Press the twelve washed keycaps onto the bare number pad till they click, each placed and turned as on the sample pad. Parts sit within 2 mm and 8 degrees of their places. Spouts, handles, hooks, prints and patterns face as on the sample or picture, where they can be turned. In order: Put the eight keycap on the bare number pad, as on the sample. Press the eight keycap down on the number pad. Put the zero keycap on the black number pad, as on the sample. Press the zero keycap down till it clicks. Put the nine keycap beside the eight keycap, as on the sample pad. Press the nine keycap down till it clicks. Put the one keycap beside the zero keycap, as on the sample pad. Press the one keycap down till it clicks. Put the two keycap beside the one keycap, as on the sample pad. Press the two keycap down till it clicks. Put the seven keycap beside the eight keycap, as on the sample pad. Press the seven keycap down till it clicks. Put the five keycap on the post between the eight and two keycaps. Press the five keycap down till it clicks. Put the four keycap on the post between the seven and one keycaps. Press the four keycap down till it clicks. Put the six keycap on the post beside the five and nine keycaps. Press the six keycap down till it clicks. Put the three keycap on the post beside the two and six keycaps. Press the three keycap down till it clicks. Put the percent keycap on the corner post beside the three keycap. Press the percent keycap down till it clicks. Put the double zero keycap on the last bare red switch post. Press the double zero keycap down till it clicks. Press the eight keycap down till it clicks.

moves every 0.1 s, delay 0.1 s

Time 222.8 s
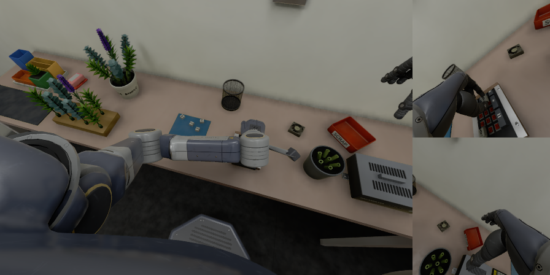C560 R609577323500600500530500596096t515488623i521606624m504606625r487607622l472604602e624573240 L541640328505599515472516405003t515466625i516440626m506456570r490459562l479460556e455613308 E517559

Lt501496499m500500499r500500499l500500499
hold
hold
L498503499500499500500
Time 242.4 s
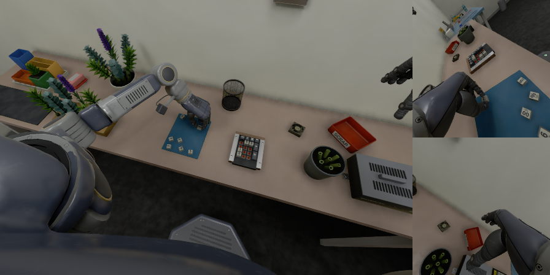C560 R610577323500600500530500596096t515488623i521606624m504606625r487607622l472604602e625573239 L493643346500600500403500525003t515466625i516440627m506456570r490460563l479461556e410596306 E517559

L526486483500472499500
L526491483500471499500
L526493483500472500500
L526495483500472500500
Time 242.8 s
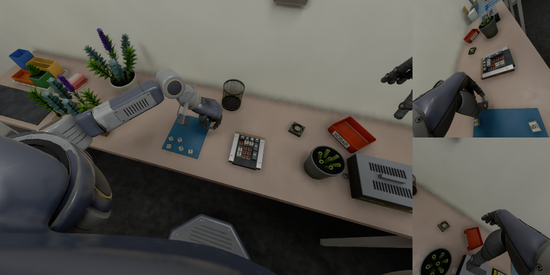C560 R610577323500600500530500596096t515488623i521606624m504606625r487607622l472604602e625573239 L504636340500600500401500484003t515466625i516440627m506456570r490459562l479460556e409597304 E517559

L526497483500471500500
L526498483500471500500
L526499484500472499500
L525501484500472499500
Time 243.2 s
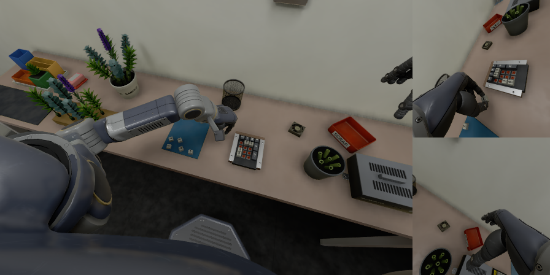C560 R610577323500600500530500596096t515488623i521606624m504606625r487607622l472604602e625573239 L516635332499600500417500444003t515466625i516440627m506456570r490459562l479460556e419603307 E517559

L525503484500471500500
L525505484501471500500e550510507
L525508484501472500500e552507505
L521510486500476500500e545506500
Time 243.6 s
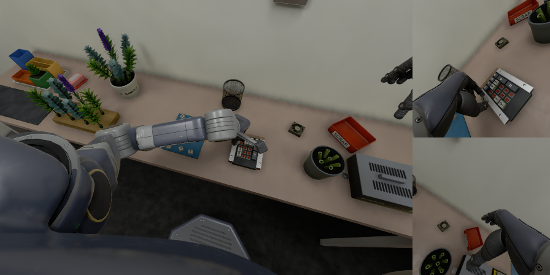C560 R609577323500600500530500596096t515488623i521606624m504606625r487607622l472604602e625573239 L527636325500600500448500415003t515466625i516440627m506456570r490459562l479460556e438610309 E517559

L514512490500483500500
L507510494500491500500
hold
hold
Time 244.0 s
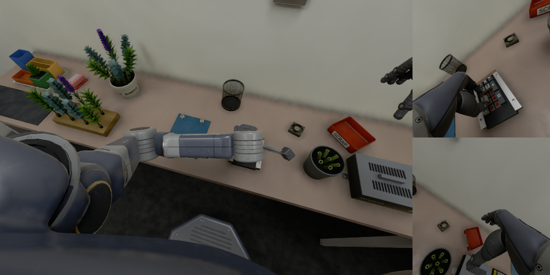C560 R609578323500600500530500595096t515488623i521606624m504606625r487607622l472604602e624573239 L534641321500600500472500404003t515466625i516440627m506456570r490459562l479460556e452613309 E517559

hold
L500499499500500500500
hold
hold
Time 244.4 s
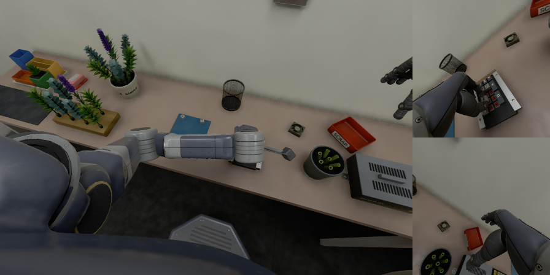C560 R609577323500600500530500596096t515488623i521606624m504606625r487607622l472604602e625573239 L535641321500600500473500404003t515466625i516440627m506456570r490459562l479460556e453613309 E517559

L498500500
hold
L498502499
L498507499500499499500
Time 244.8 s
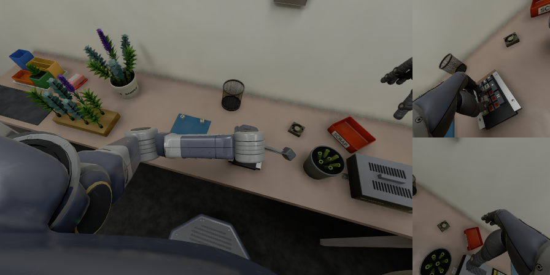C560 R609577323500600500530500596096t515488623i521606624m504606625r487607622l472604602e625573239 L534641321500600500473500404003t515466625i516440627m506456570r490459562l479460556e453613309 E517559

L497509500500498500500
L498507500
L499504500
hold
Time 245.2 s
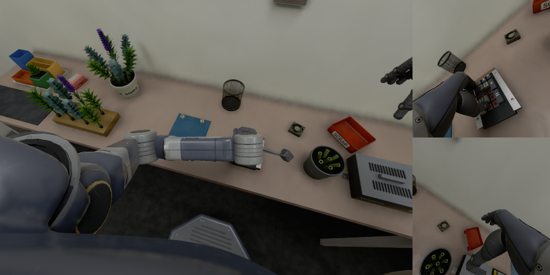C560 R609577323500600500530500596096t515488623i521606624m504606625r487607622l472604602e625573239 L534645321500600500474500403003t515466625i516440627m506456570r490459562l479460556e452614307 E517559

hold
Lt501496499i500504498m500500499
Lt500499500i500501500
Lt500501500i500499500m500500501
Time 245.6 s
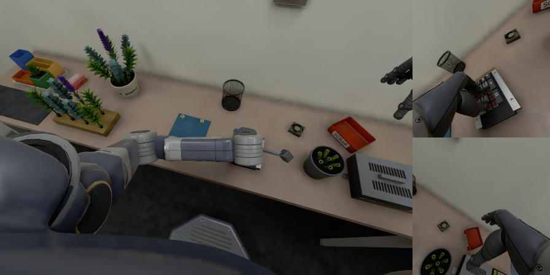C560 R609577323500600500530500596096t515488623i521606624m504606625r487607622l472604602e625573240 L534645321500600500474500403003t515466625i516441626m506456570r490459562l479460556e452614307 E517559

Lt500502500i500498500m500500501
Lt500504500i500496500
Lt500505500i499495500
Lt500507500i499492500m500501501r500500502l500500502
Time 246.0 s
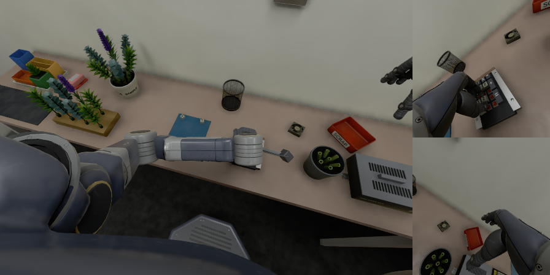C560 R609577323500600500530500596096t515488623i521606624m504606625r487607622l472604602e625573240 L534645321500600500474500403006t515468625i516440626m506456571r490459562l479460556e452614307 E517559

Li499492500m500500502
Lt500505500i499492500
Li499495499m500500502r500500502l500500501
L498499499i499498499l500500501
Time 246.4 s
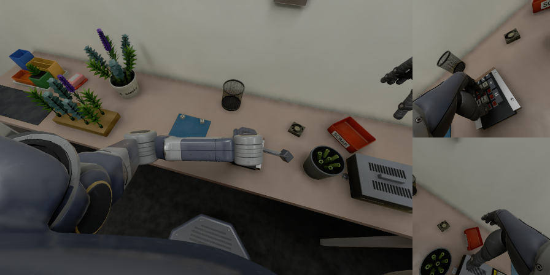C560 R609577323500600500530500596096t515488623i521606624m504606625r487607622l472604602e625573240 L534645321500600500474500403016t515475625i515433626m506456572r490459564l479460558e452614307 E517559

L499495499t500498500i499500500r500501502l500501502
L499491500t501494499i501503500r500501500l500501501
L499493499i501504500m500500498r500500498l501500499
L499497499m500500497l501500497
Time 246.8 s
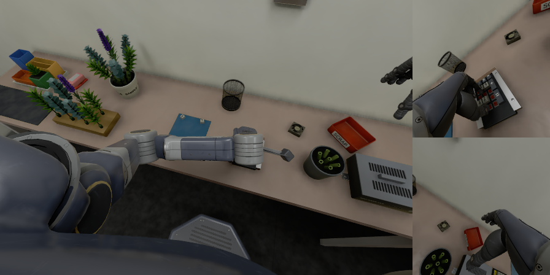C560 R609577323500600500530500596096t515488623i521606624m504606625r487607622l472604602e625573239 L534643321500600500474500403015t515474624i515432625m506456574r490460565l478461559e452614308 E517559

Lt500501500i499500500m500500501r500500501l500500501
Lt500499500i500501500m500500501r500500501l500500501
Lt500501500i499500500m500500502r499500502l500500502
Lt500498500i500502500m500500499r499500499l500500499
Lt500501501i500500501m500500501r500500501l500500501
L498500500t500498500i501502500m500500501r501500500l500500499
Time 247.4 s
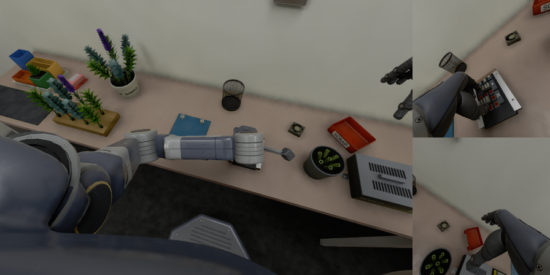C560 R609577323500600500530500596096t515488623i521606624m504606625r487607622l472604602e625573239 L534643321500600500474500403010t515470624i515435625m506456573r490460565l479461559e452613308 E517559

Lt500501500i500499500r500500501l500500501
Lm500500501
Li499499500
hold
L499497500501500499500t500510500i500491500
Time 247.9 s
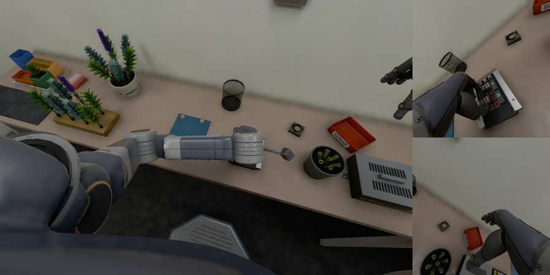C560 R609577323500600500530500596096t515488623i521606624m504606625r487607622l472604602e625573239 L534643321500600500474500403011t515471624i515434625m506456574r490460566l478461560e452614308 E517559

L499494502503500499500i500490500
L499492507506501498500t500509500
L500492511509501497500e496495506
L500493512510501497500
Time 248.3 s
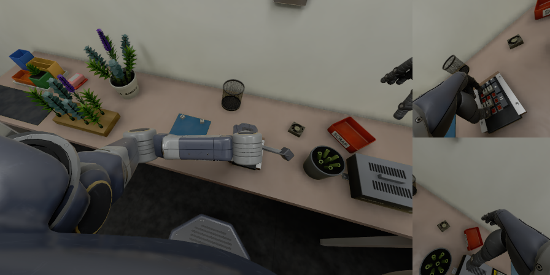C560 R609577323500600500530500596096t515488623i521606624m504606625r487607622l472604602e625573239 L534640324502600506474507404025t515481624i515425625m506456574r490460566l478461560e451613308 E517559

L500496509508501498500
L500499505
hold
L498499500501500500500
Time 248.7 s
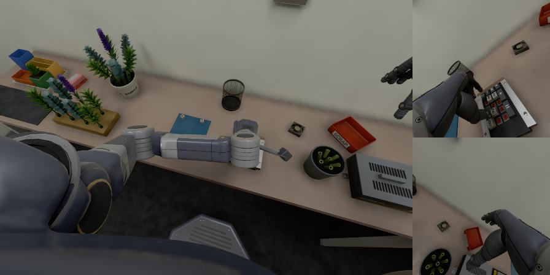C560 R609577323500600500530500596096t515488623i521606624m504606625r487607622l472604602e625573239 L535639328504599515473516405026t515482624i515424625m506456574r490460566l478461560e450612310 E517559

hold
hold
L499500499
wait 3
L500503499
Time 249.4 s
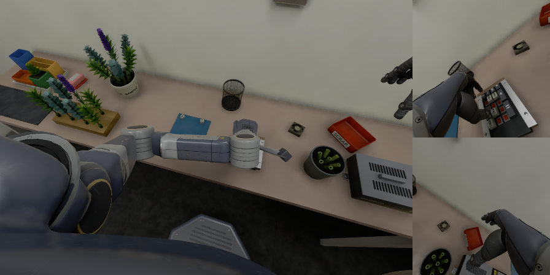C560 R609577323500600500530500596096t515488623i521606624m504606625r487607622l472604602e625573239 L535639328504599516473517405026t515482624i515424625m506456574r490460566l478461560e450612310 E517559

L501506499
L501507499
L500508499
L499510500
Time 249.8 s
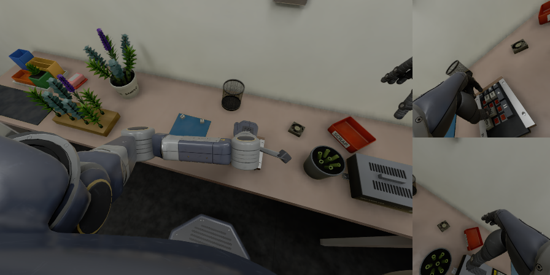C560 R609577323500600500530500596096t515488623i521606624m504606625r487607622l472604602e625573239 L535641328504599516473517405026t515482624i515424625m506456574r490460566l478461560e450612309 E517559

L498511500
L498515500t500500501
L498518501
L498520502
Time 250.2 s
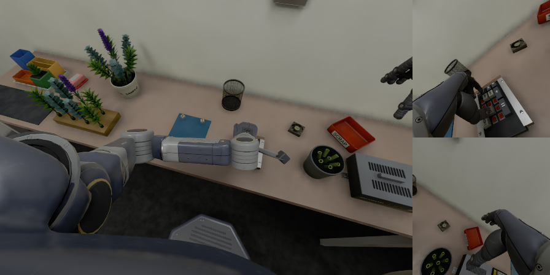C560 R610577323500600500530500596096t515488623i521606624m504606625r487607622l472604602e625573241 L536643328505599516473516405024t515480623i515424625m506456574r490460566l478461560e450613309 E517559

L499521503501499501500t500503502
L499521503t500505502
hold
Lt501507503
hold
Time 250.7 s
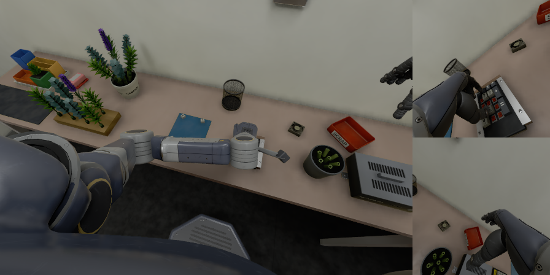C560 R610577324500600500530500596096t515488623i521606624m504606625r487607622l472604602e625573241 L536643328506599514473515405023t514478623i515424625m506456574r490460566l478461560e450614309 E517559

L498519503t501502502i500504500
L498506503t501493501i500511500e500498502
L498493504502500501500t500500501i500504500m500500499l501500499e501494506
L494485508502505500500t499498500i500503500m500500497r500500498l501500498
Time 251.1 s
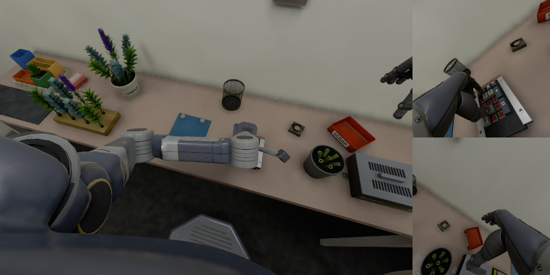C560 R610577323500600500530500596096t515488623i521606624m504606625r487607622l472604602e625573241 L535642328504599513473514405018t516476625i515431626m506456574r490460566l478461560e450613309 E517559

L486481510501511500500t500496499i500503499r500500497l500500497
L476484514500518501500m500500497
L469489519498524501500t500498500i500503500m500500502r500500502l500500502e444483500
L466494523497527501500i500500501e440476499
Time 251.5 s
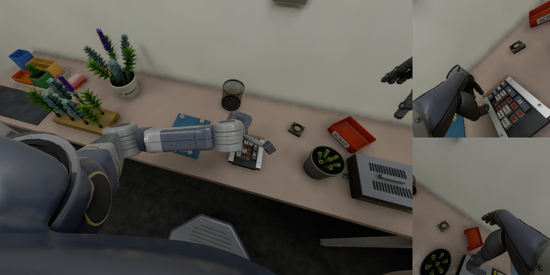C560 R609577323500600500530500596096t515488623i521606624m504606625r487607622l472604602e624573239 L530637332505599513458514410013t515473624i515434625m506456571r490460563l478461557e439610310 E517559

L466498525497528502500t500499500i500501500m500500501r500500501l501500501
L467501525497528503500t499500500i500501500m500500501r500500501l500500501
L468502525497527503500t500497499i500504499m500500499r500500499l500500499
L468503524498527503500t500498500i500501500m500500501r500500501l500500501
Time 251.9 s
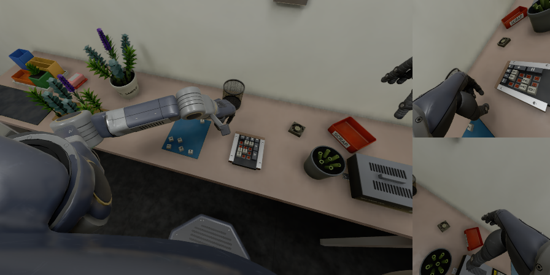C560 R610577323500600500530500596096t515488623i521606624m504606625r487607622l472604602e625573239 L514636344505600505421507439012t515472624i515435625m507457573r490460565l479461559e416597309 E517559

L468505523498527503500t500498500i500502500r500500499l501500500
L468509524498527503500i500501500m500500499r500500498l501500499
L470513523499527502500t500501500i500501500m500500501r500500501l501500500
L478515515499521501500t500498500i500502500m500500499r500500499l500500499
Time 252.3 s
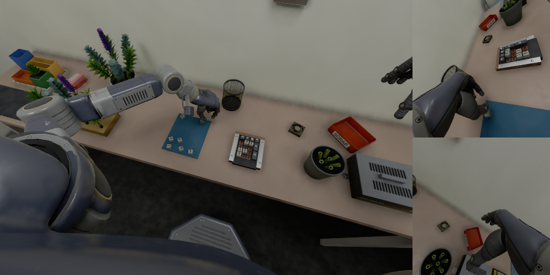C560 R610577323500600500530500596096t515488623i521606624m504606625r487607622l472604602e625573239 L501639354502600501405502469009t515470624i516437625m507457573r490460565l479461559e407586310 E517559

L488515507500513501500t500500501i500499500m500500502r500500502l500500501
L495510502r500500501
Lt500501500
hold
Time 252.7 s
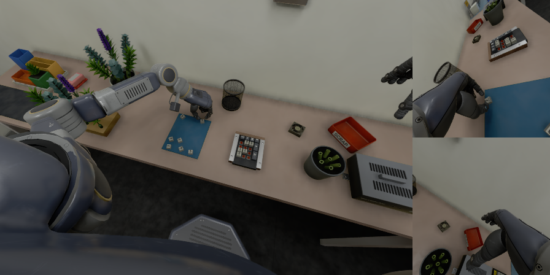C560 R609577323500600500530500596096t515488623i521606624m504606625r487607622l472604602e625573239 L495645358500600500400500490009t515470625i516436625m507457574r490460566l479461559e408588310 E517559

hold
Li499500500
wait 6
L500501498
L499504498
